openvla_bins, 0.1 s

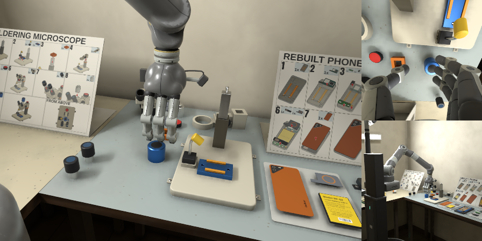R -44 16 655, -6 90 44, -16 43 -89, 62, tips 0 -44 176, 30 42 178, 0 42 178, -30 42 178. Base. Camera 407, 5 -88 -47

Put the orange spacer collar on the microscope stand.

126 119 142 128 128 128 104 128 128 128 128 128 128 128 128 128 128 128 128 128 128 128
